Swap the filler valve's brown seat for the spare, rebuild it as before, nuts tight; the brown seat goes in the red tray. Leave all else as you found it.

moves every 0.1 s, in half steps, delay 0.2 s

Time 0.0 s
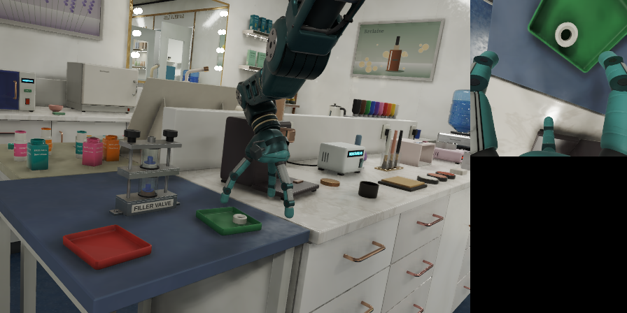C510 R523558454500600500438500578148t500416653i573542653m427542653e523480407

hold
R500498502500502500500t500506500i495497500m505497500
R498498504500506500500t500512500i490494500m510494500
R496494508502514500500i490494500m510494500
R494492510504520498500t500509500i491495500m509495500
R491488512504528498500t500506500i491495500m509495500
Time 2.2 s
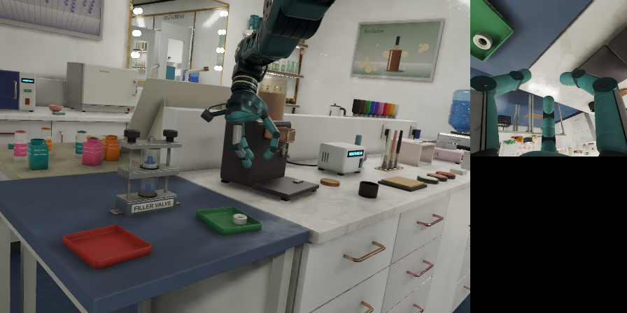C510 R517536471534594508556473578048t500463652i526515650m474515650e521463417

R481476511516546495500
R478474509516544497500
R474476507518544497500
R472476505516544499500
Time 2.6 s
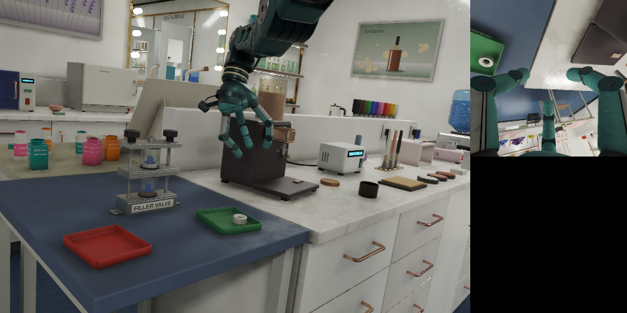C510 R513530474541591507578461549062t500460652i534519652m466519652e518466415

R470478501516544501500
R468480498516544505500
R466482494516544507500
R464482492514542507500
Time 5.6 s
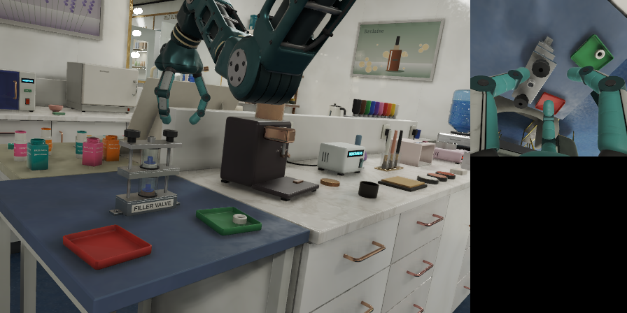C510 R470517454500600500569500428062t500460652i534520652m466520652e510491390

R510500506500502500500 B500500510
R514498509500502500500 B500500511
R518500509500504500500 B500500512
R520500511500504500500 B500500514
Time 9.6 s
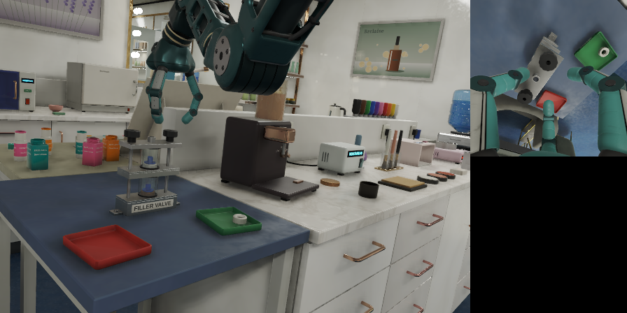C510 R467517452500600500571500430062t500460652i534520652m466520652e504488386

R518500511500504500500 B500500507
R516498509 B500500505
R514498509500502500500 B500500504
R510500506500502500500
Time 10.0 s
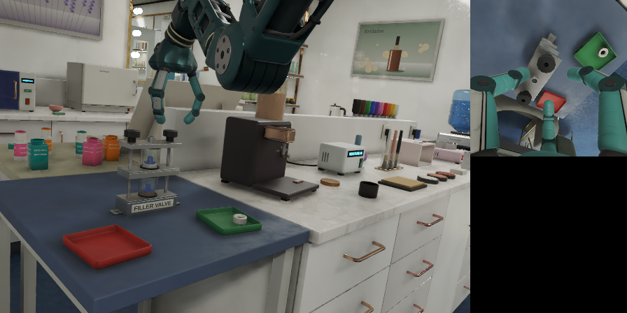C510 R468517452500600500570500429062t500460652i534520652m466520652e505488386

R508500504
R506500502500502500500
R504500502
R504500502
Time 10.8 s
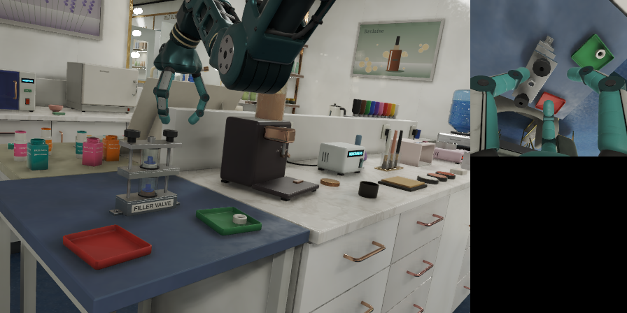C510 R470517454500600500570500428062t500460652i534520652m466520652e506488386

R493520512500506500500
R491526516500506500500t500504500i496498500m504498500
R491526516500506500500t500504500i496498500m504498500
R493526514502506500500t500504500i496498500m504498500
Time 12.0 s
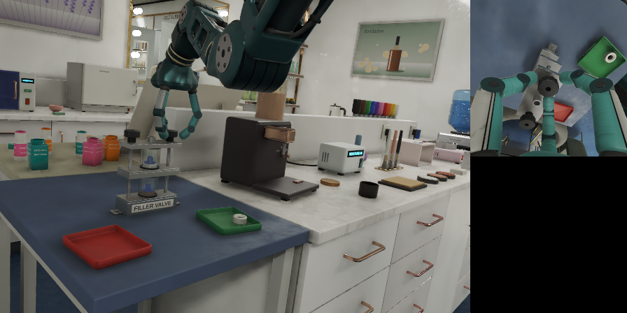C510 R468526458500600500564500423035t500474652i522513652m478513652e505487386

Rt500504500i496498500m504498500
Rt500504500i496498500m501500500
R500500500500496500500t500506498i492495496m509495496
R500500500500480500500t500518491i477486486m524486486
R500500500500464500500t500528484i466480474m535480474
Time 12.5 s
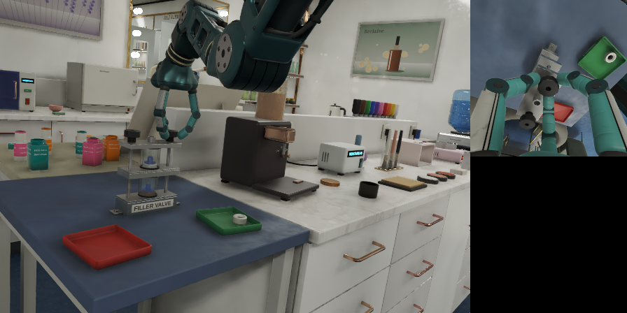C510 R468526458500600500564500423029t500477653i519511653m480511653e505487386

R500500500500452500500t500528483i465480473m535480473
R500498500500446500500t500530481i463479469m537479469
R500498500500442500500m537479470
R500498500500440500500
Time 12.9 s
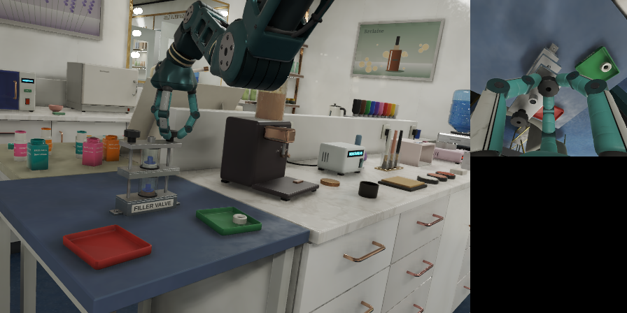C510 R468526458500600500579500439024t500479651i518510652m482510652e506486388

R500498500500440500500
R500498500500442500500
R500498500500448500500
R500498500500456502500
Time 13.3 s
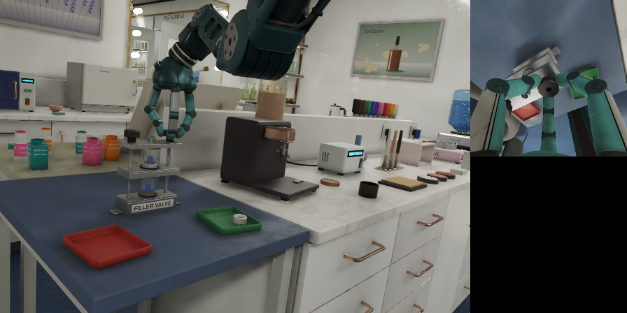C510 R468526458501600500598500481024t500480651i518510651m482510651e507480394

R500498500500474502500
R500498500500490500500
hold
hold
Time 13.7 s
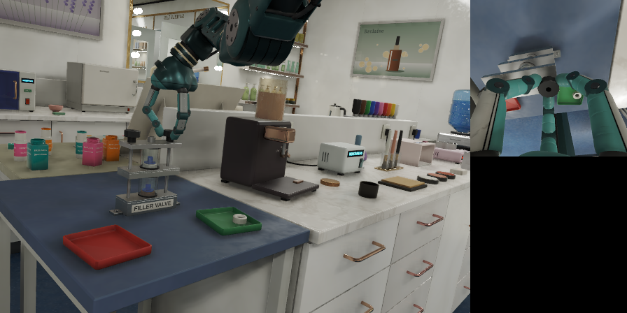C510 R468526458500600500600500506024t500480651i518510651m482510651e507477397

hold
hold
R500496500
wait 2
Rt500516492i479488488m521488488
R500494500t500499500i499500500m501500500
Ri501500500m499500500
Rt500499500i501501500m499501500
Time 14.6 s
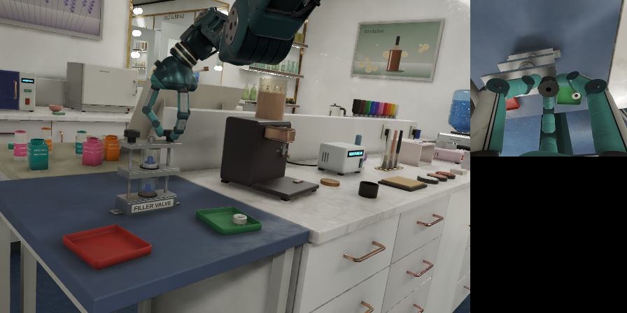C510 R468526458500600500600500506025t500479651i518510652m482510652e507477397

Rt500499499i501501499m499500499
Rt500498499i501501499m499501499
Rt500491500i508505500m493504499
R504500502500502500500t500490501i509505501m490506500
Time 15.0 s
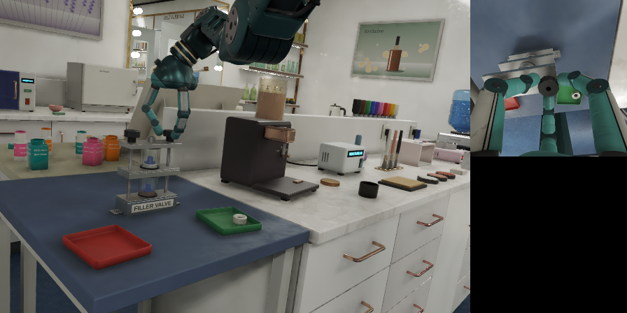C510 R468525458500600500600500506030t500477652i520512652m479512653e507476397

R519504523500514500500t500493501m493504500
R536506538500528500500t500497501m496502501
R539504518500534500500
R529500483500536500500
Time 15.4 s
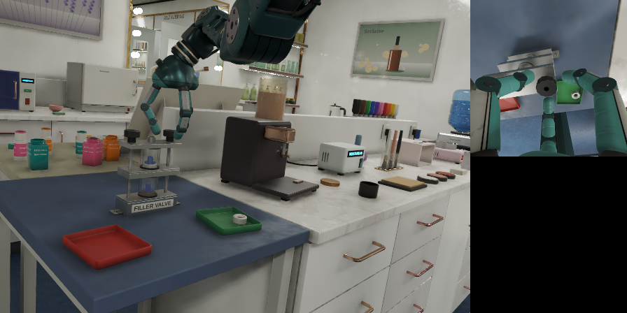C510 R470525460500600500600500503048t500467652i528516652m471517652e508476398

R510500466500538500500
R494498466500538500500
R486500463498526500500
R488500461498514500500t500505499
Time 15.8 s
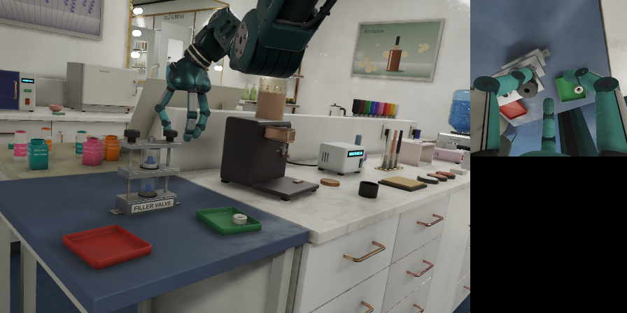C510 R475526461500600501597501476053t500463653i529517653m470517653e511482394

R498500462498506498500t500508498
R506502464498502498500t500510498
R513502473498502498500t500512497
R519502481498504500500t500513497
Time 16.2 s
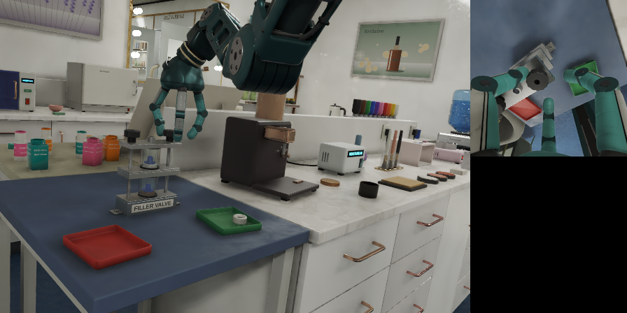C510 R472525455499600501593501462056t500459654i529517653m470517653e510488388

R523502489t500512497
R526502497500504498500t500511497
R528500505t500508498
R525500511500504500500t500504499
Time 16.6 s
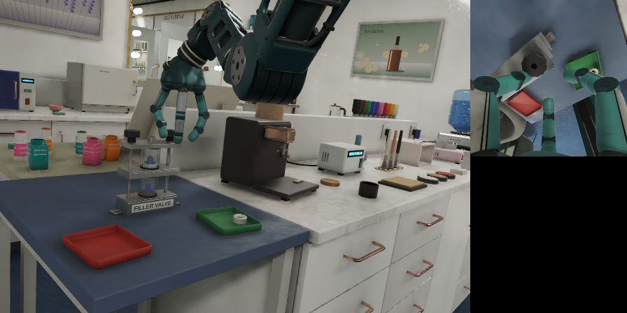C510 R475526449499600500592500461050t500468652i529517653m470517653e512492384

R519502517500504500500t500499500
R513502521500504500500t500496502
R507500522500504500500t500493502
R503500524500504500500t500491503
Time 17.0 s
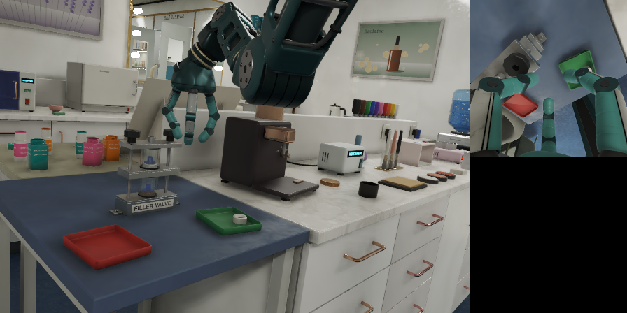C510 R480526451500600500591500458045t500475650i529517653m470517653e514491385

R495500524500504498500t500490503
R489500521500504498500t500489503
R481500517500504500500t500489503
R475500511t500489502
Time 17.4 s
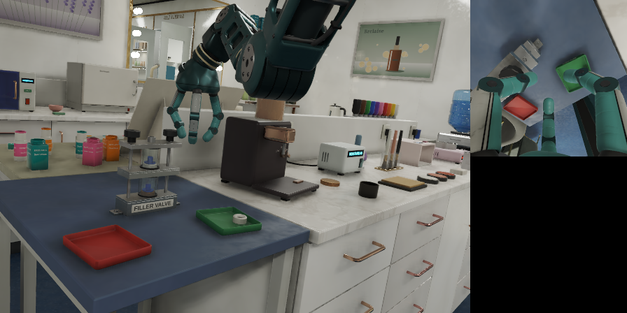C510 R481526455500600500590500455047t500472651i529517653m470517653e514489387

R472500501500502500500t500490502
R470500495500502500500t500492501
R473500487500502500500
R475500479500502500500t500498500
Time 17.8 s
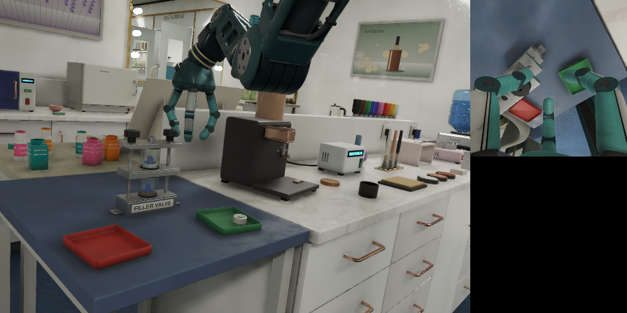C510 R477525458500600500588500452053t500463653i529517653m470517653e511487389

R483500475500504500500t500501500
R487500471500504500500t500504499
R493500470498504500500t500507499
R501502470t500509498
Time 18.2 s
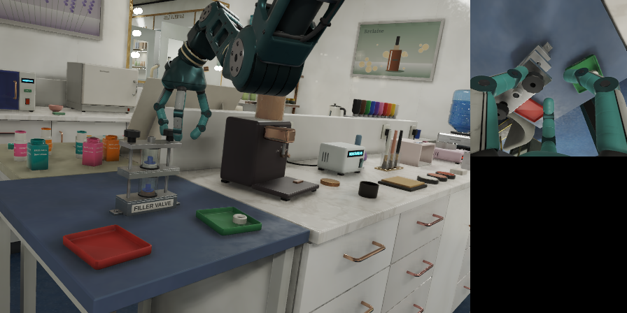C510 R473525455499600501586501449057t500457654i529517653m470517653e510489386

R509502474498502498500t500511498
R515502479500504498500t500513498
R521502487500504498500t500513498
R526502495500504498500t500512497
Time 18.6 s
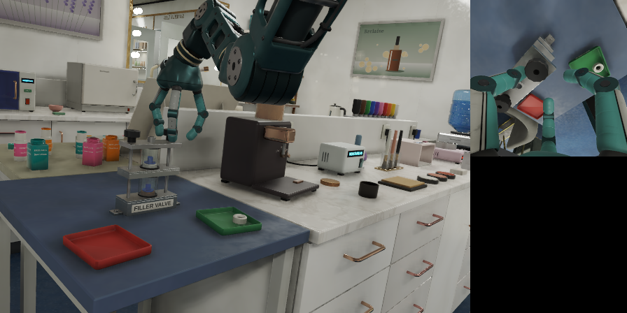C510 R472525450500600500585501448056t500459653i529517653m470517653e510492383

R530502503500504500500t500510497
R527502511500506500500
R521500519t500501500
R515500521498504500500t500497501
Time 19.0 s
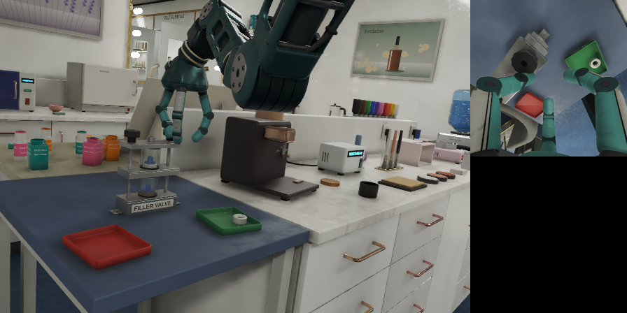C510 R476525448500600501584500446047t500472651i529517653m470517653e512494381

R507500520500504500500t500495502
R503500520500504500500t500494502
R497500520500504500500t500492503
R491500520500504500500t500491503
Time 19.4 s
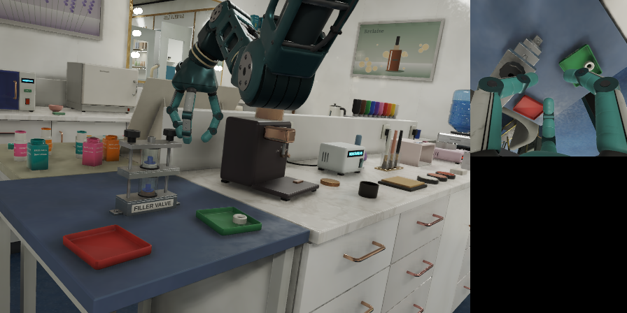C510 R480525452500600500582500443046t500474650i529517653m470517653e513492384

R481500517t500490502
R475500511500502498500t500490502
R472500501500504498500t500490502
R470500495500504500500
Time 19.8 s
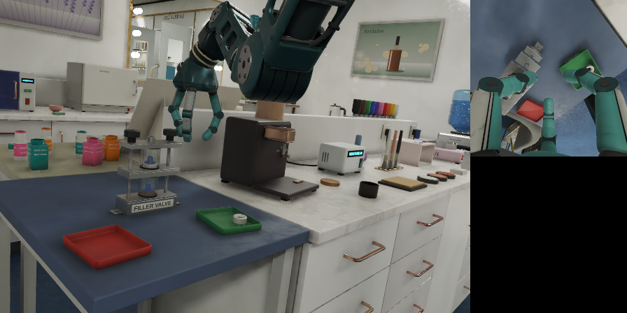C510 R480525456500600500581500441048t500471652i529517653m470517653e512490386

R471500485t500495501
R473500479498502500500
R483502481t500502499
R493502488t500505499
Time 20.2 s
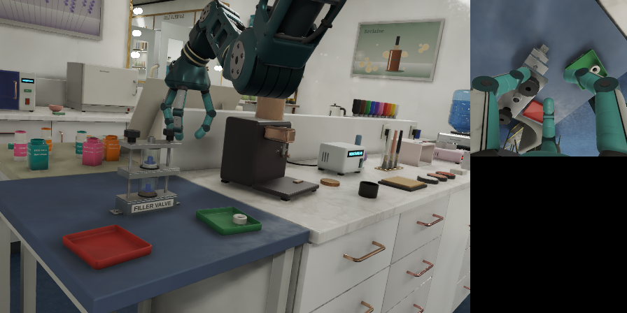C510 R475525457500600501579501438055t500460654i529517653m470517653e510489386

Rt500507499
Rt500508499
R498502492t500510498
R483502473t500511498
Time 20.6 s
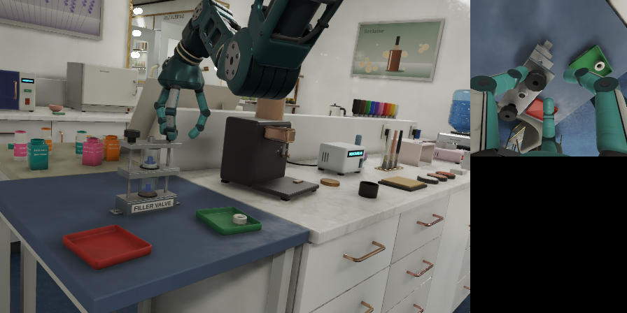C510 R472525455500600501578500437056t500458654i529517653m470517653e509489386

R472504453t500511498
R499504446t500512498
R532502455t500508498
R541500486t500499500
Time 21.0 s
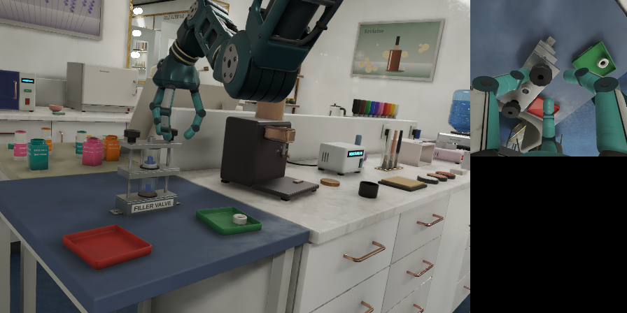C510 R469525450500600500578500438050t500468652i529517653m470517653e508493381

R527502513t500495501
R517502521
R517502517500502500500t500496501
R517500521t500493502
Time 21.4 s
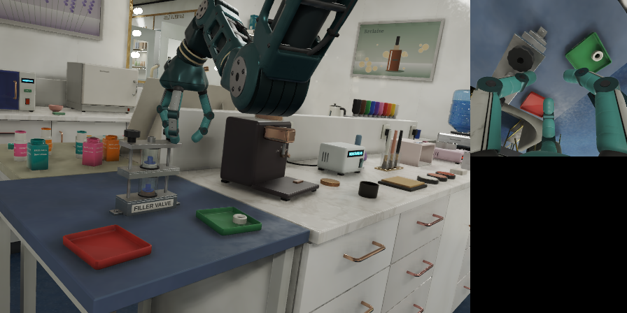C510 R476525447500600500579500438048t500471651i529517653m470517653e511494380

R517500525500504500500t500492502
R511502531500504500500t500491502
R502502532500504500500t500490502
R493502528t500489502
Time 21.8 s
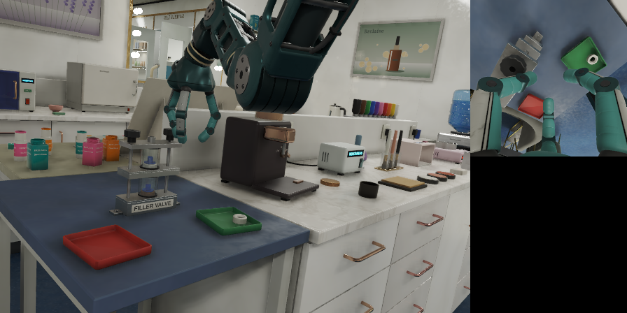C510 R480525450500600500578500437048t500471651i529517653m470517653e513493382

R485502521500504498500t500489502
R477500513t500490502
R472500507t500492502
R470500501500500500500
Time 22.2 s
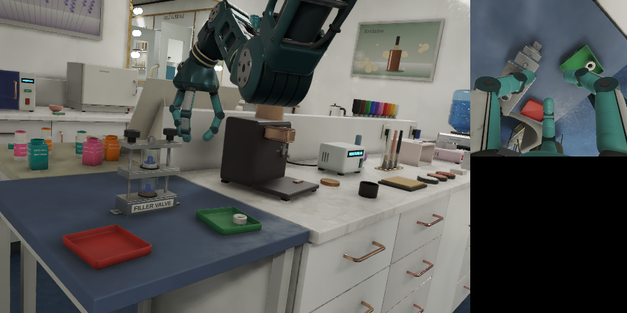C510 R480525455500600500576500435051t500467652i529517653m470517653e512491385

R470500493500502502500
R471500485t500499500
R473500479500502500500t500503500
R479500473t500506499
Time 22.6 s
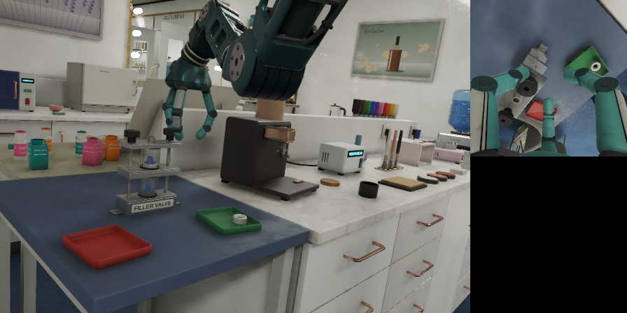C510 R475525456500600501574501433056t500458654i529517653m470517653e509490385

R489502471498502500500t500508499
R497502472498502500500t500510499
R505502472t500511498
R513502477498502498500t500513498
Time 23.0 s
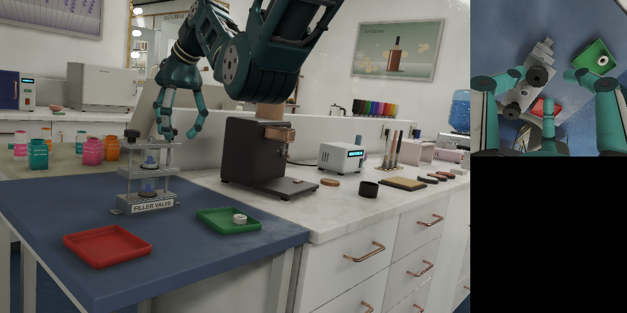C510 R471525452500600501574501432057t500457654i529517653m470517653e508491383

R521504483498504498500t500513497
R526502491t500512497
R530502499500504500500t500509497
R530502509500504500500
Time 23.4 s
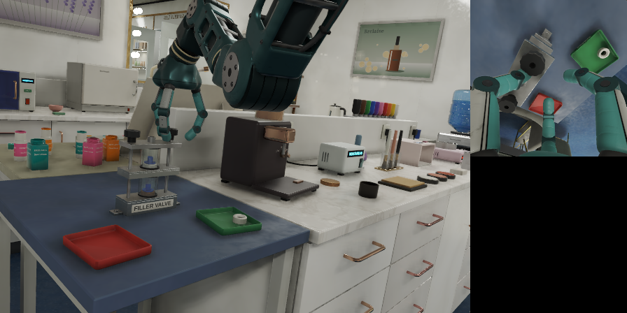C510 R471525447500600500573500432052t500464653i529517653m470517653e509494380

R525502515500504500500t500499500
R519500521500504500500t500496501
R511500523t500495502
R503500522500502498500t500493502
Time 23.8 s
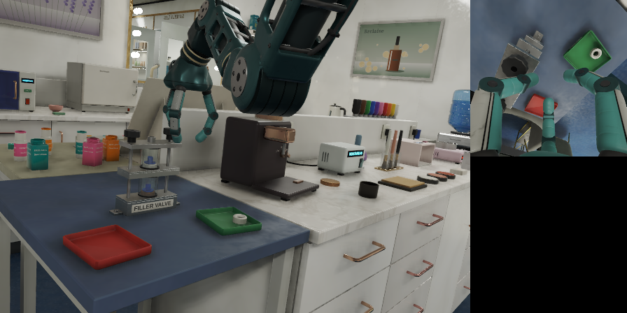C510 R478525448500600500572500430045t500474650i529517653m470517653e511495380

R499500522500504498500t500492503
R489500520t500491503
R483500517t500490503
R475500511500502500500t500490502
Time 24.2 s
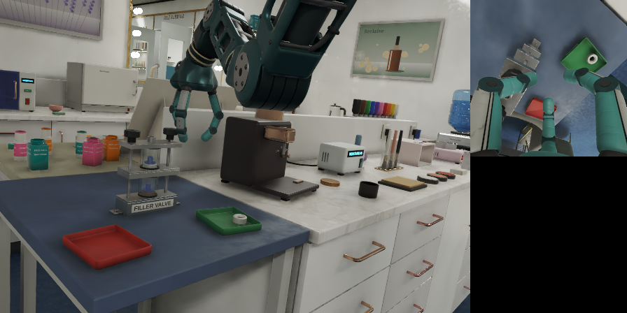C510 R480525452500600500570500429046t500473651i529517653m470517653e512493383

R470500505t500490502
R466500496t500492501
R467500486498500502500
R475502479498502500500
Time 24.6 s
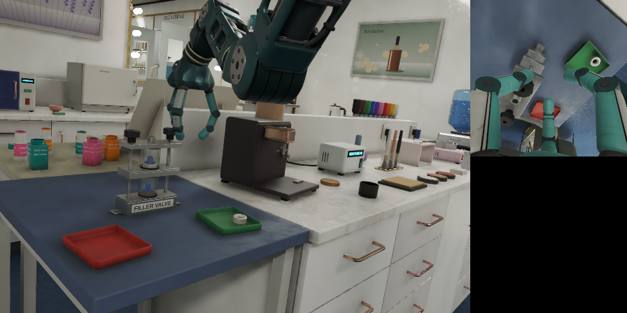C510 R477525456501600501568500427051t500466653i529517653m470517653e510491385

R483502477500504500500t500504500
R489502473t500506499
R493502476500502500500t500508499
R481502483t500509499
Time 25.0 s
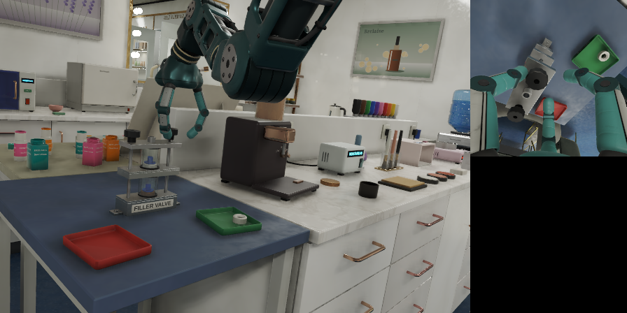C510 R471524453500600501567500426057t500457654i529517653m470517653e507491383

R470502495t500509498
R485500527t500506499
R507498556t500501500
R516498549t500499500
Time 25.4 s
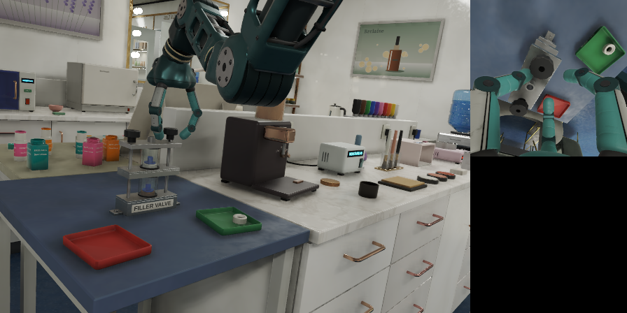C510 R466525450500600501567500426050t500467652i529517653m470517653e505490383

hold
Rt500499500
hold
hold
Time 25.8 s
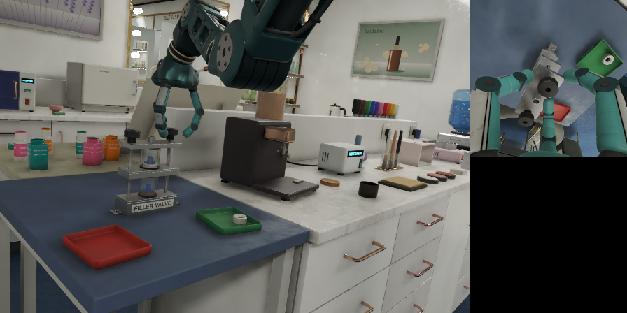C510 R469525458500600500567500425051t500467652i529517653m470517653e505487387

hold
R498502502
R498504502
hold
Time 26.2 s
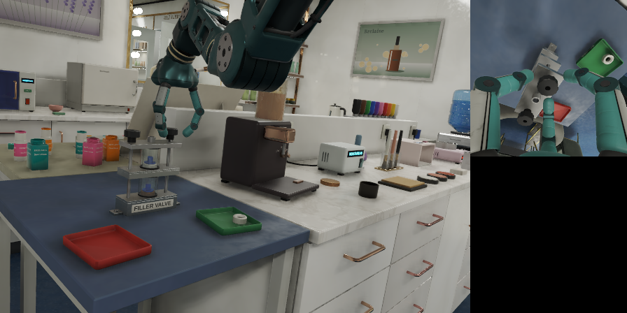C510 R468524458500600501567500425051t500466652i529517653m470517653e505487387

hold
hold
R500498498t500505500i495497500m505497500
R502498498t500511500i490494500m510494500
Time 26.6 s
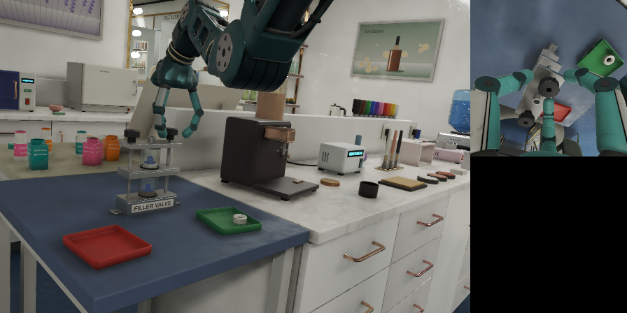C510 R468525458500600500567500425051t500466652i529517653m470517653e505487387

Rt500512500i489494500m511494500
R500500500498498500500t500512500i489494500m511494500
R500500500500478500500t500504500i497499499m503498499
R500498498500458500500t500507497i490494495m509495495
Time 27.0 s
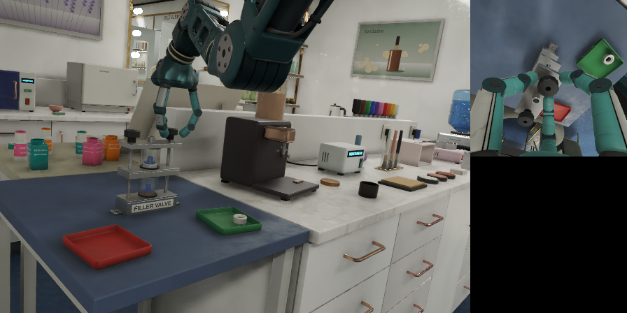C510 R468525458500600501567500426033t500476652i521512653m478513653e505487387

R500498498500446500500t500517490i478487485m521488486
R500496500500444500500t500526485i469482477m531482478
R500494500500454500500m529483479
R500492500500468500500t500524486i471483479m529483480
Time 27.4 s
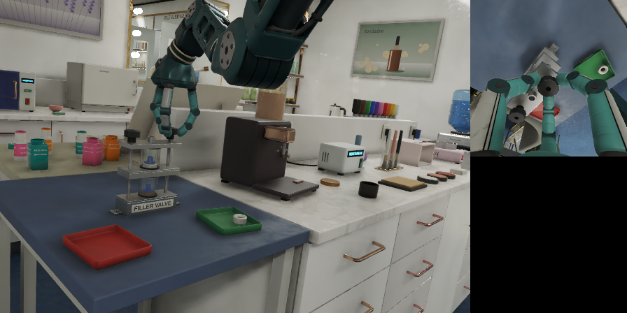C510 R468524458500600500583500444026t500478652i518510652m482510652e506486389

R500494500500484500500
hold
hold
hold
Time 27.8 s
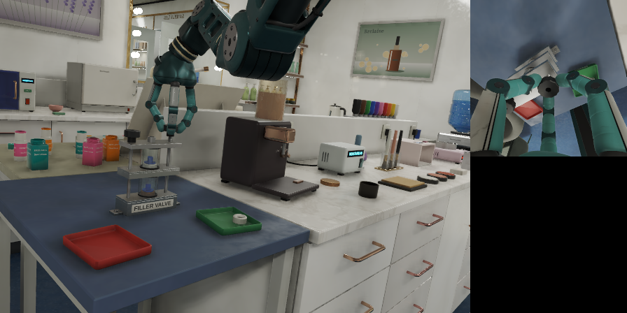C510 R468523458500600501594500467024t500479651i518510651m482510651e507483392

hold
hold
R502498500
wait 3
R500494498
R500486498
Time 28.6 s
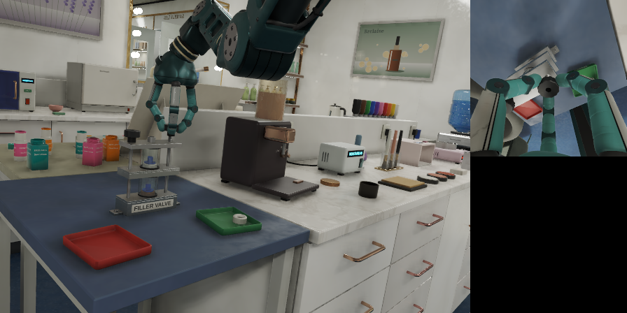C510 R469523458500600500594500467024t500479651i518510651m482510651e507483392

R500474500
R500468500
R500476496500498500500
R502490492
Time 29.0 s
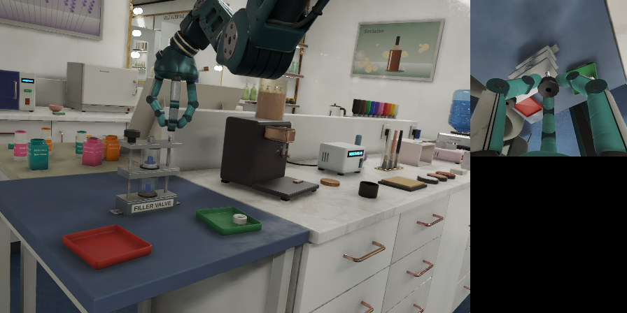C510 R469519458500600500594500467024t500479651i518510651m482510651e507482393

R505500488500496500500
R507506484500496500500
R513516471500492500500
R520526453498488500500
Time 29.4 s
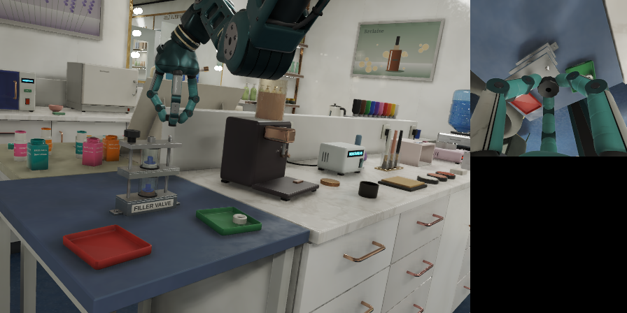C510 R469518456500600500595500469024t500479651i518510651m482510651e507482392

R529538433498480500500
R538548418500476500500
R542558408500476500500
R540562408500476500500
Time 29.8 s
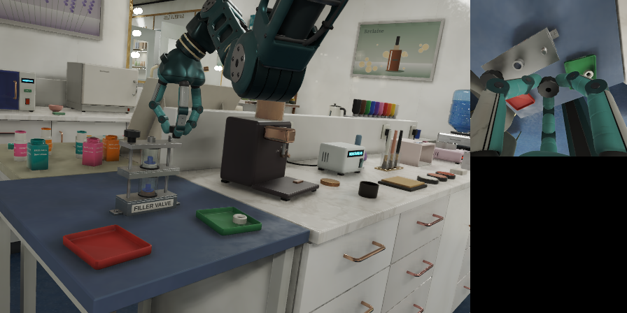C510 R475525443500600500598500481024t500479651i518510651m482510651e512494382

R538568414498478500500
R538574420498480500500
R536582426498484500500
R533588432498486498500
